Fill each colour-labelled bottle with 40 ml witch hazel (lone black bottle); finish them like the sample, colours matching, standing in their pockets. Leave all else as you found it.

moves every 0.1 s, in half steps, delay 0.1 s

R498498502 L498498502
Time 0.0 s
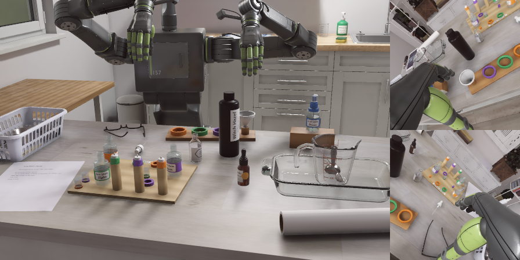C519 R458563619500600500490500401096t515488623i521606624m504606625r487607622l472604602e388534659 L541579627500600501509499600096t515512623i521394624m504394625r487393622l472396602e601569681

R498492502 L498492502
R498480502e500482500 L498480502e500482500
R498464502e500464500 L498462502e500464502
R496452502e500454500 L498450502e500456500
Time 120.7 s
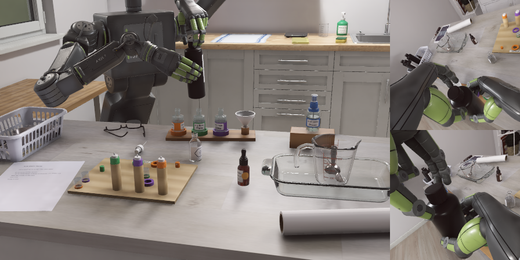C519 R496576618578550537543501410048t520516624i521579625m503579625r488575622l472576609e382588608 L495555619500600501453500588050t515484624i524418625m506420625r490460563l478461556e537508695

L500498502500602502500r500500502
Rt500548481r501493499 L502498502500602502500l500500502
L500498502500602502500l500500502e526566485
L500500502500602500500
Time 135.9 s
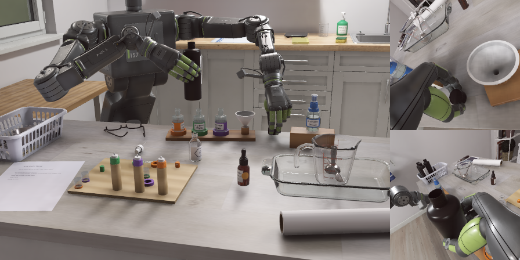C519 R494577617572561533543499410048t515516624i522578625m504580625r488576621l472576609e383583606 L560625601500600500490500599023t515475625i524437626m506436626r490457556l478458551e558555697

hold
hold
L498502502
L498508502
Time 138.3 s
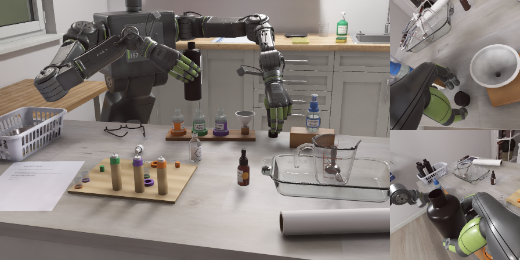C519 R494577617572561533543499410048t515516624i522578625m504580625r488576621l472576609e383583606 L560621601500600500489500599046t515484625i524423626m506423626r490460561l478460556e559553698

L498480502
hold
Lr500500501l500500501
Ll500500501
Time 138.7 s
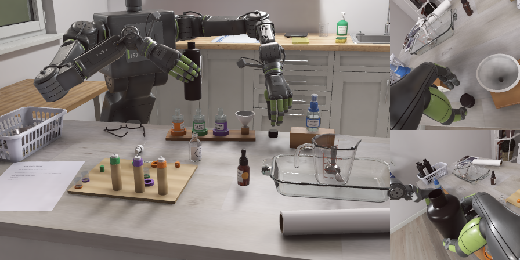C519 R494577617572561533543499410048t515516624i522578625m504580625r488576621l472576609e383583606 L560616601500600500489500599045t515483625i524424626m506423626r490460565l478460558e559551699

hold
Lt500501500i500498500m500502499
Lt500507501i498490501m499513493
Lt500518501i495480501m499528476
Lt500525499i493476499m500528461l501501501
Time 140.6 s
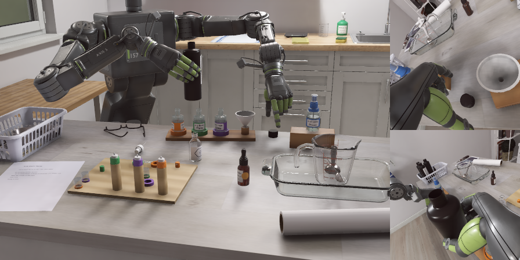C519 R494577617572561533543499410048t515516624i522578625m504580625r488576621l472576609e383583606 L560616601500600500489500599072t516512623i515395623m506456575r490460566l479461559e559551699

R482480486514500512500t505548481i498473493m500484495r501494499 L464470502499514488500t500491501
R473476479520500518500 L446462503500520484500i500504501e493468495
R464478470525500521500 L436460500500526482500t500497500i500501500e491466493
R457486465527500525500 L430464501497530478500e488468487
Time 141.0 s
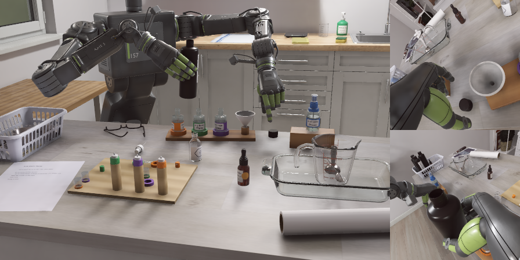C519 R492574615568563538542509410048t515516624i521579625m504580625r488576621l472576609e382578604 L555612601506600499497501600056t515502624i514406625m506456575r490460566l479461559e558547699

R460506469525500523500 L434470502498528480500
R467526476525500521500 L442478503500524482500
R478536483525498523500 L458484501501518488500
R484538486527498525500 L474490501499510494500
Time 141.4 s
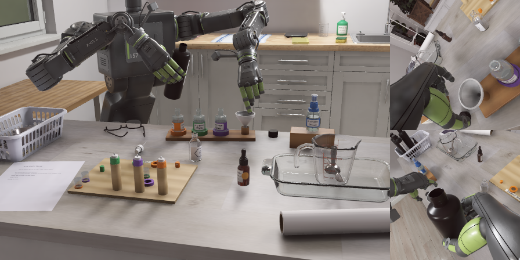C519 R483574608557564551539533414048t516516624i520579625m503580625r487576621l472576609e379574604 L542605600521598495518501598053t515500624i515407625m506456575r490460566l479461559e556540697

R488536487525500523500 L488494503500504498500
R489534489521500522500
R491526493516500516500t503548481
R494516497509500509500 L498498502
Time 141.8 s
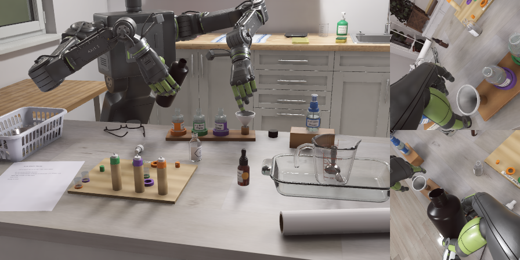C519 R479584605545562565530558424048t516516624i520579625m503580625r487576621l472576609e381574604 L537603600525597494524500597053t515500624i515407625m506456575r490460566l479461559e556539696

R496506500504500503500
hold
hold
L500504504
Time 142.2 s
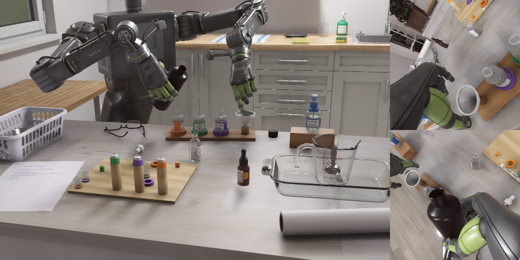C519 R478586604542560568528563427048t515516624i520579625m503580625r487576621l472576609e382575604 L537603600525597494524500597053t515500624i515407625m506456575r490460566l479461559e556539696

L502512504
L502524504
R500496502500500502500 L502532504
L502526502
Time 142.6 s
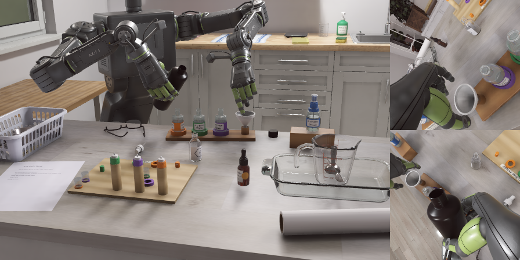C519 R478586604542560568528563427048t515516624i520579625m503580625r487576621l472576609e382575604 L537606600525597494524500597053t515500624i515407625m506456575r490460566l479461559e556541696

L502518502
R498498502
L499500504
hold
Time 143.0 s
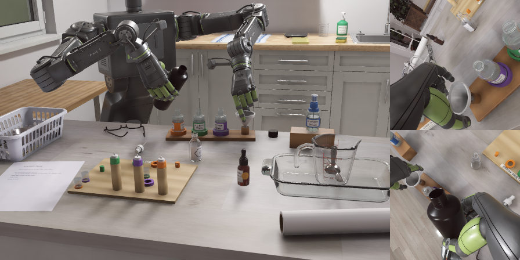C519 R478586604542560568528563427048t515516624i520579625m503580625r487576621l472576609e382575603 L538611600525597494524500597053t515500624i515407625m506456575r490460566l479461559e556544695

R498496502
Lt500493500i500505500
hold
Lt500493500i500505500
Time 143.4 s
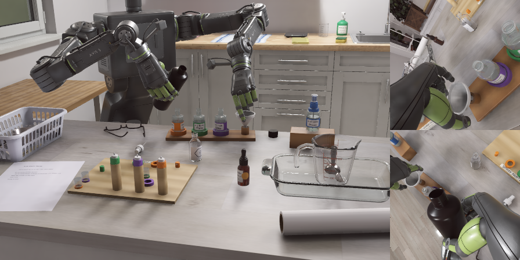C519 R478586604542560568528563427048t515516624i520579625m503580625r487576621l472576609e382575603 L537611601525597494524500597053t515500624i515407625m506456575r490460566l479461559e556544695

Lt500494500i500505500
L498498502498498500500t500494500i500505500
Li500505500
Rt502548481m501484495r501494500 L498498502500498500500t500496500i500505500
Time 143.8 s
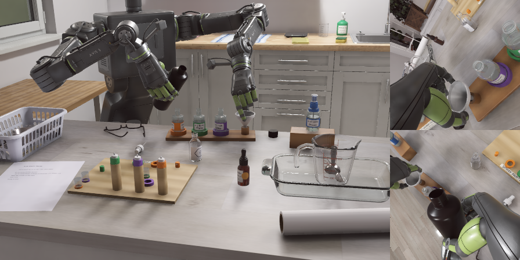C519 R478586604542560568528563427048t515516624i520579625m503580625r487576621l472576609e382575603 L538611601525597494524500597041t515491624i515414625m506456575r490460566l479461559e556544695

Lt501498500i501504500
L500496502t501492500i501509500m500500497r500500498l500500498
L500486502t501486499i502514499r500500497
L498472502t500485499m500500497l501500497
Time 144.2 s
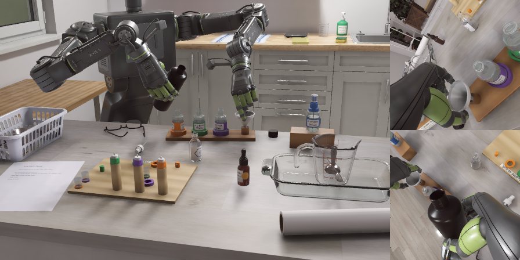C519 R478586604542560568528563427048t513516624i520579625m503580625r487578622l472576609e382575603 L537611600525597494523500597038t515489624i515417625m506456575r490460566l479461559e556543695

L499454504t500484498i501515498m500500497r500500497e496474502
Rt506548482m501483495r501492499 L497442504m500500497r500500497l501499497
L490438503m500500497
L482442502m500500497r500500497l500500498
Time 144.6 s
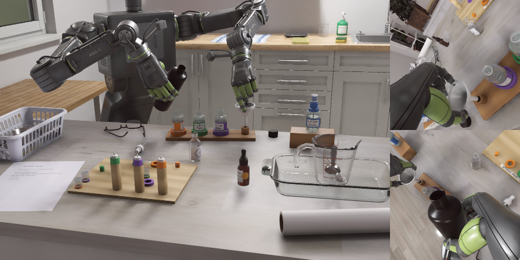C519 R478586604542560568528563427048t513516624i521579625m504580625r487578622l472576609e382574603 L537602600525597494523500597036t515488624i515418625m506456570r490460562l479461556e556539696

L464438502t501485499m500500497l500500498
L446440505502502500500m500500497r500499497l500500498
L436456504
L438476504500502500500t501484498m500500497l500499498e480476482
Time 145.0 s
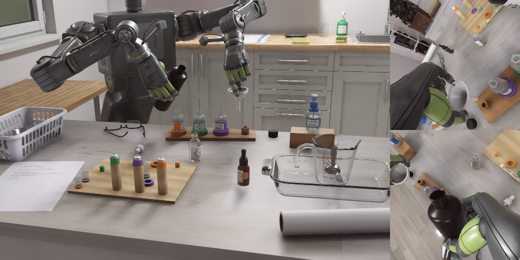C519 R478586604542560568528563427048t513516624i521579625m504580625r487577622l472576609e382574604 L530589601525597494524500597036t515488624i515418625m506456566r491460559l479460553e554533696

L452490504m500499498r499499498
L468496504
L484500504
Rt507548481 Lm500500499r500498499l500499500
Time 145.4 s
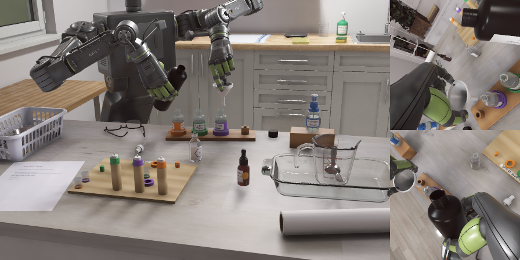C519 R478586604542560568528563427048t513516624i521579625m504580625r487577622l472576609e382574604 L519586601525597494524500597036t515488624i515418625m506455563r490458556l479459551e550529693

hold
hold
hold
L503498506498502502500
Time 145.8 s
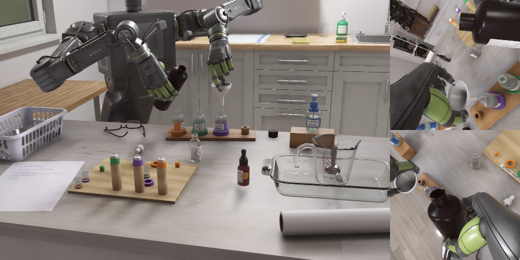C519 R478586604542560568528563427048t515516624i521579625m504580625r487577622l472576609e382574604 L519586601525597494524500597036t515488624i515418625m506455563r490457556l478458551e550529693

L503496508496502502500
L503496508497500504500
L503498506497500504500
hold
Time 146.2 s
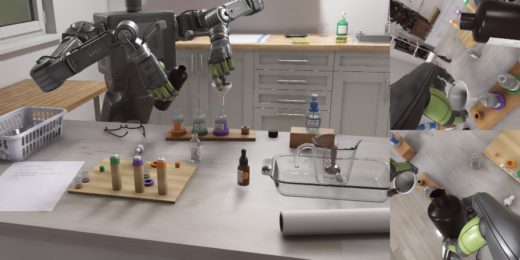C519 R478586604542560568528563427048t515516624i521579625m504580625r487577622l472576609e382574604 L519586602523597492525502597036t515488624i515418625m506455562r490457556l478458551e551529694

L500498504
hold
hold
hold
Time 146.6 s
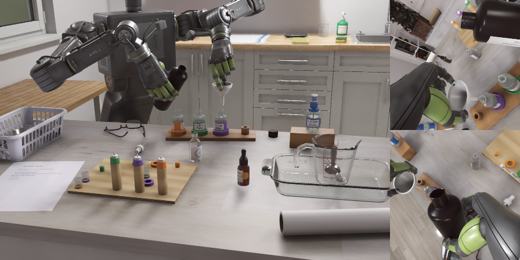C519 R478586604542560568528563427048t515516624i521579625m504580625r487577622l472576609e382574604 L520586602522597491525503597036t515488624i515418625m506455562r490457556l478458551e552530695

L497500504
L495504507
L493506509
L493506509
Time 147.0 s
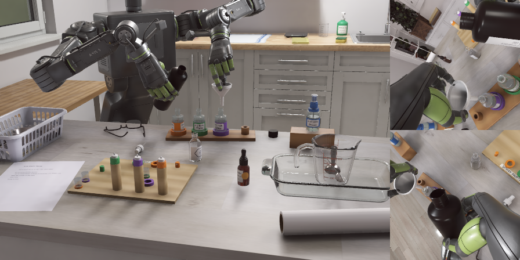C519 R478586604542560568528563427048t515516624i521579625m504580625r487577622l472576609e382574604 L519587602522597491525503597036t515488624i515418625m506455562r490457556l478458551e552530695

L497504506
L499502504
L500502502
Rt504548481i500473493 L500504502
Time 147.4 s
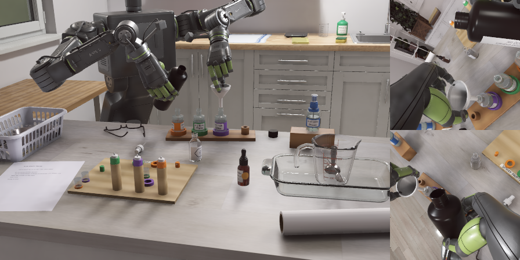C519 R478586604542560568528563427048t515516624i521579625m504580625r487577622l472576609e382574604 L518588603522597491525503597036t515488624i515418625m506455562r490457556l478458551e552530695

L500506502
L499508504
L499510504
L500510502
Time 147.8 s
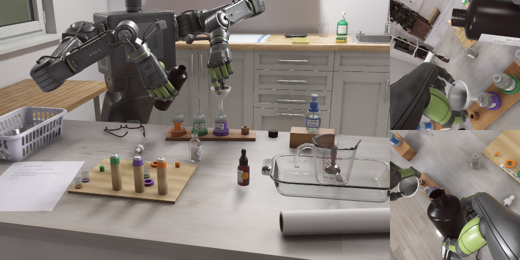C519 R478586604542560568528563427048t515516624i522579625m504580625r487577622l472576609e382574604 L518590603522597491525503597036t515488624i515418625m506455562r490457556l478458551e552531695

L500510502
L498508502
L499508504
L499510504
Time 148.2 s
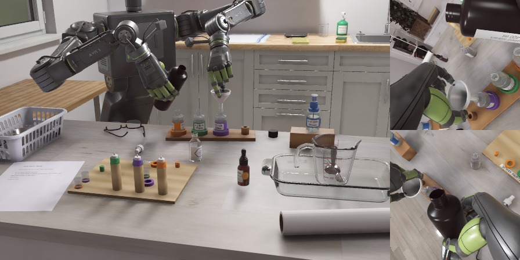C519 R478586604542560568528563427048t515516624i522579625m504580625r487577622l472576609e382574604 L518593603522597491525503597036t515488624i515418625m506455562r490457556l478458551e553533694

L500510502
L500508502
L500508502
L498508502
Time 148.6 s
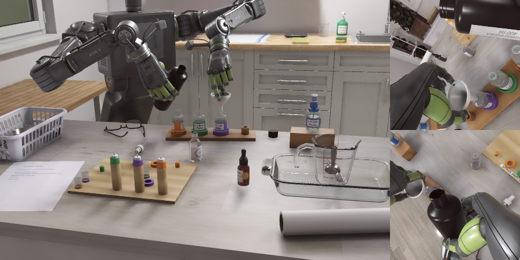C519 R478586604542560568528563427048t515516624i522579625m504580625r487577622l472576609e382574604 L518595603522597491525503597036t515488624i515418625m506455562r490457556l478458551e553534694

L498506502
hold
L500500504t502485498
L500498504e498494500
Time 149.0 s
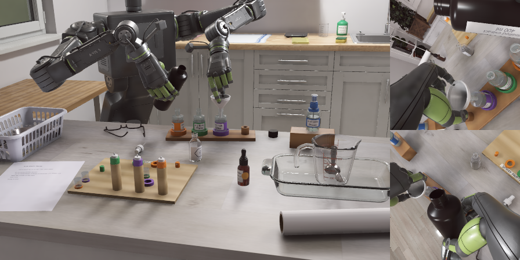C519 R478586604542560568528563427048t515516624i522579625m504580625r487577622l472576609e382574604 L518597603522597491525503597036t515488624i515418625m506455562r490457556l478458551e553535694

hold
hold
hold
Lt500492500i500507500
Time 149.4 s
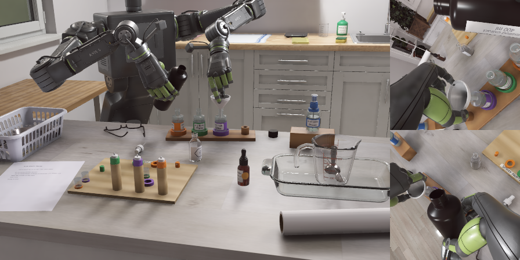C519 R478586604542560568528563427048t515516624i522579625m504580625r487577622l472576609e382574604 L518597603522597491525503597036t516488624i515418625m506455562r490457556l478458551e553534694

L500496502500498500500t499500500i500501500
Lt500502500i500498500
Lt500504500i500496500
L500488502t500510500i500490500m500501503r500501502l500501501
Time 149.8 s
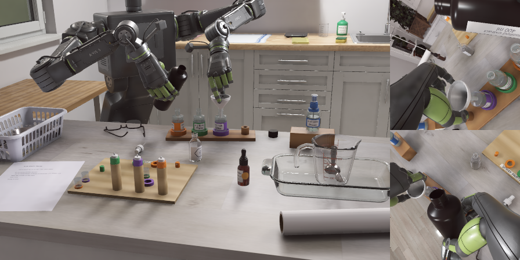C519 R478586604542560568528563427048t515516624i522579625m504580625r487577622l472576609e382574604 L518597603522597492524503597039t516490624i515417625m506455562r490457556l478458551e553534694

R500496504 L500476504t500511500i501489500m500501506r500504503l500501503
R511496509 L509464511498500502500t499507500i500493500r500501505l500501503
R526496515502500502500 L523460521497500506500i500499500m500500506r500501504l501502506
R543498523505500505500 L547466539495500511500i500501500m500500506r500499505l500500503
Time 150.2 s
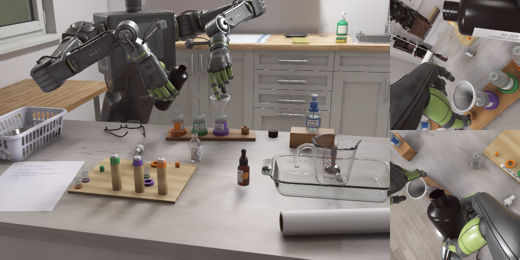C519 R479586605542560568528563427048t515516624i522579625m504580625r487577622l472576609e383574603 L519592604521597491524503597054t516500624i515406625m506457567r490460559l478459553e553532695

R556498527507498507500 L567478552494502515500m500500505r500501505l500500503
R562498531507498505500 L578496561494502517500m500500503r500501504l500500502e543526589
R562496531507500505500 L576512561494502517500r500500502e537532588
R560498531507500505500 L561528551494502515500r500500501
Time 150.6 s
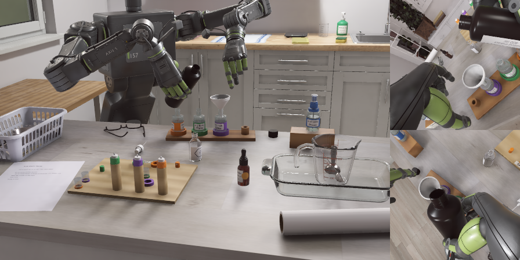C519 R488586609539559571526567430048t515516624i522579625m504580625r487577622l472576609e395574602 L529588611513598487524509597053t515500624i515407625m506457573r490459564l478460557e562535712

R556496529507500505500 L545540539494502515500l501500501
R543498523505498505500 L536546530494502515500
R528496515504500503500 L531546526496502513500
R511496509 L521536520497502508500
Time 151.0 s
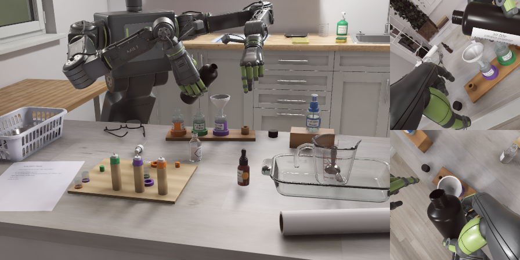C519 R502587616536557574524571434048t515516624i522579625m504580625r487577622l472576609e409572603 L543596622500598482524518595053t515500624i515407625m506457574r490460566l479461559e567545726

L512522513499500504500
R496496500 L503508506498500502500
hold
hold
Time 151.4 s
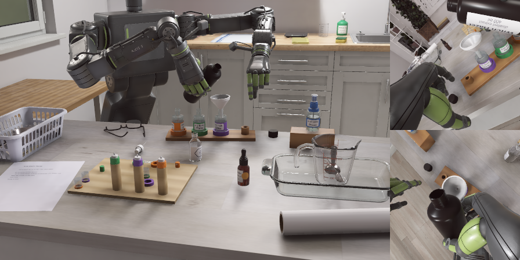C519 R504586617536556575523572435048t515516624i522579625m504580625r487577622l472576609e411572604 L546602625495598480524521595053t515500624i515407625m506457574r490460566l479460559e568549730

L498498500
hold
Rt506548481i498473493m500483495r502492499
R494498501 L494498501
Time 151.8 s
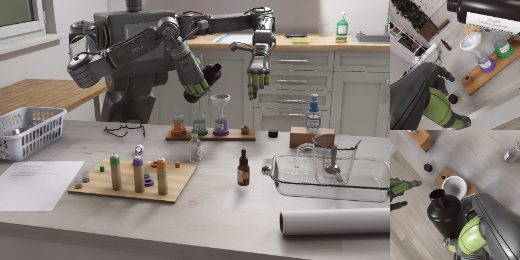C519 R504586617536556575523572435048t515516624i522579625m504580625r487577622l472576609e411572604 L546602625495598480524521595053t515500624i515407625m506457574r490460566l479460559e568549730

L494496499
R494496499 L494496499
hold
hold
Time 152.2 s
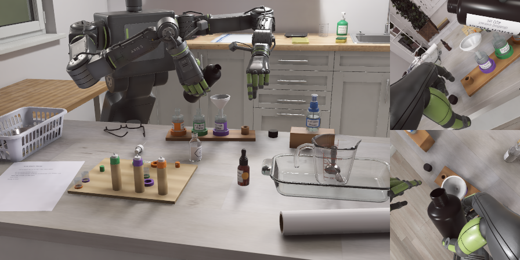C519 R504586617536556575523572435048t517516624i521579625m503580625r488576622l472576609e410572604 L546602625495598480524521595053t515500624i515407625m506457574r490460566l479460559e568549730

hold
R492498501500496500500
R486500502500494500500t503548481
R488500501500496502500
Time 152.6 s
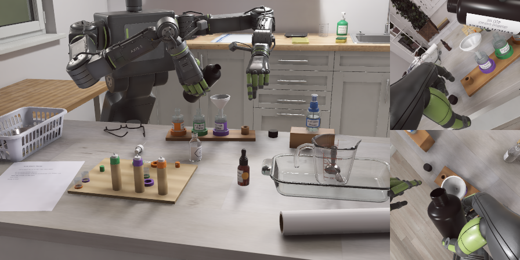C519 R504586617535556575524572435048t517516624i521579625m503580625r488576622l472576609e410572604 L546602625495598480524521595053t515500624i515407625m506457574r490460566l479460559e568549730

R492498503502500502500
R496498502502500502500
R496500500502500504500
R496500500504500503500
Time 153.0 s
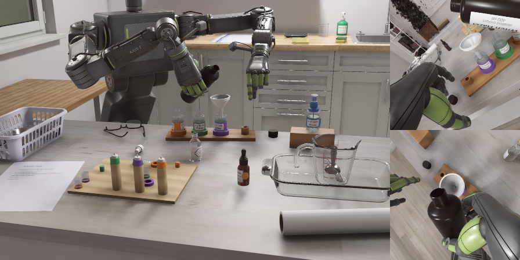C519 R502587617533556576524573436048t516516624i521579625m503580625r488576622l472576609e410573604 L546602625495598480524521595053t515500624i515407625m506457574r490460566l479460559e568549730

hold
R496498502502500502500
R496498502502500504500
R496500502502500504500t502548481m501484495r501493499
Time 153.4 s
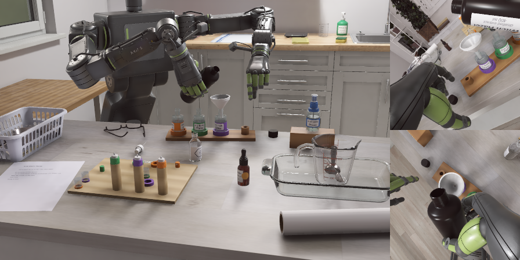C519 R502587617532555577523575437048t516516624i521579625m503580625r488576622l472576609e410573604 L546602625495598480524521595053t515500624i515407625m506457574r490460566l479460559e568549730

R496500500504500501500
R496500500504500501500
R496498500502500502500
R496498502502500504500
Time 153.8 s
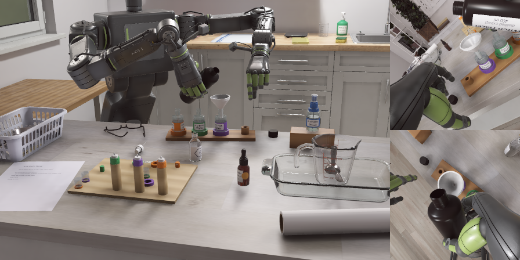C519 R502588617531554578521577439048t515516624i521579625m504580625r488577622l472576609e411573604 L546602625495598480524521595053t515500624i515407625m506457574r490460566l479460559e568549730

R496498502
R496498502502500502500
R496500500504500503500
R496500500
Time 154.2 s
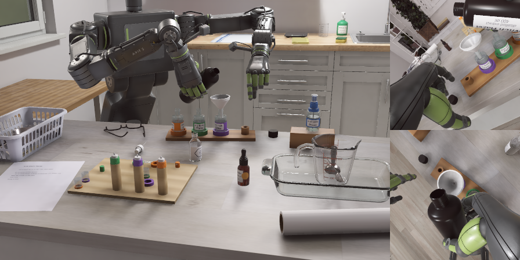C519 R502588618530553579520578440048t515516624i521579625m504580625r488577622l472576609e411573604 L546602625495598480524521595053t515500624i515407625m506457574r490460566l479460559e568549730

R496498500502500502500
R496498502502500502500
R496500502504500503500
hold
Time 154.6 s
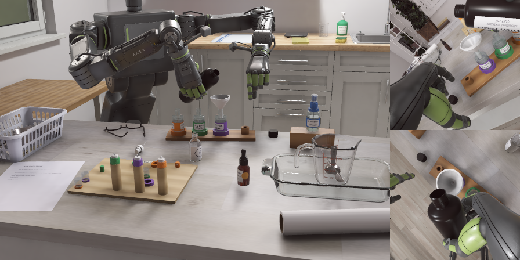C519 R502589618529552580518579442048t515516624i521579625m504580625r488577622l472576609e412573604 L546602625495598480524521595053t515500624i515407625m506457574r490460566l479460559e568549730

R496498500502500502500
R496498500502500502500
R496498502502500504500
R496498502504500503500
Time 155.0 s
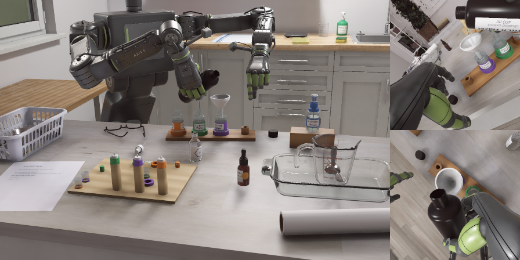C519 R501589618529550581517581444048t515516624i521579625m504580625r488577622l472576609e412573604 L546602625495598480524521595053t515500624i515407625m506457574r490460566l479460559e568549730

R496498502
R496498500502500502500
R496498500502500504500
R496498500504500503500
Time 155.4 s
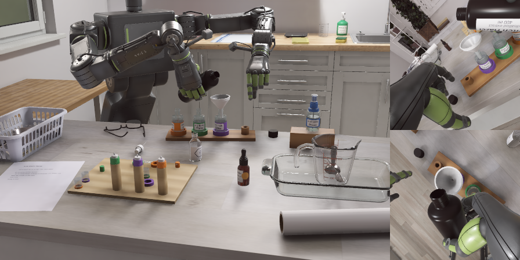C519 R501589618528549583515583446048t515516624i521579625m504580625r488577622l472576609e413573604 L546602625495598480524521595053t515500624i515407625m506457574r490460566l479460559e568549730

hold
hold
R496498502502500502500
hold
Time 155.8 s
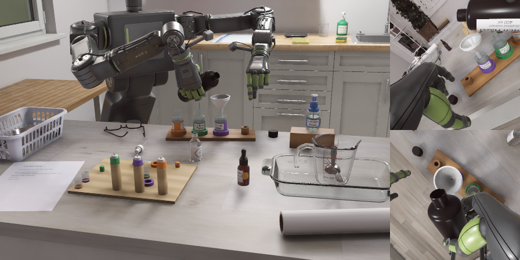C519 R501590618527548583514584447048t515516624i521579625m504580625r488577622l472576609e414573605 L546602625495598480524521595053t515500624i515407625m506457574r490460566l479460559e568549730

R496498500502500504500
R496498500502500504500
R496496500504500501500
R496496502504500501500
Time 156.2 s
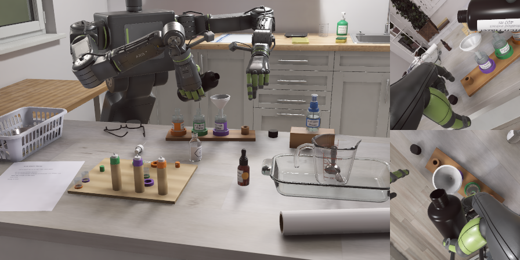C519 R501590618526547584512585449048t515516624i521579625m504580625r488577622l472576609e414573605 L546602625495598480524521595053t515500624i515407625m506457574r490460566l479460559e568549730

R496498502
R496498502502500504500
hold
R498498500502500502500
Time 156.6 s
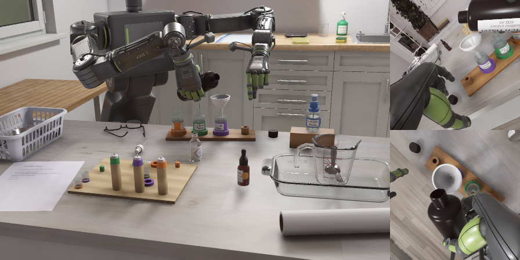C519 R501590618525546585511586451048t515516624i521579625m504580625r488577622l472576609e415573605 L546602625495598480524521595053t515500624i515407625m506457574r490460566l479460559e568549730

R496498500504500501500
R496498500504500503500
hold
R496498502502500502500
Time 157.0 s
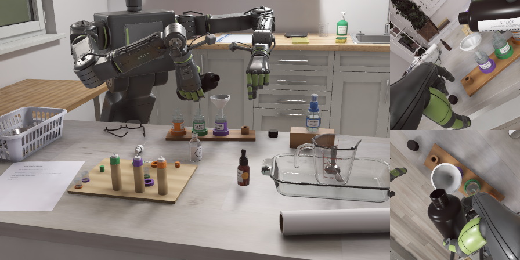C519 R501590618525544586510587453048t515516624i521579625m504580625r488577622l472576609e416573605 L546602625495598480524521595053t515500624i515407625m506457574r490460566l479460559e568549730

R496498502502500502500
R496498500502500504500
hold
R496496502502500502500
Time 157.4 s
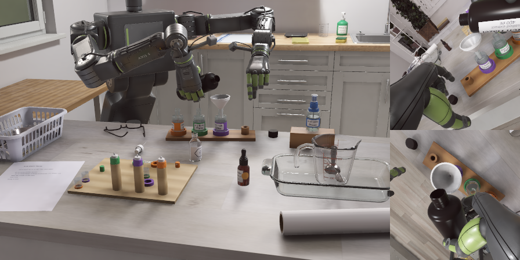C519 R501590619524543587508588454048t515516624i521579625m504580625r488577622l472576609e416572605 L546602625495598480524521595053t515500624i515407625m506457574r490460566l479460559e568549730

R496498502504500501500
hold
hold
R496496500502500502500
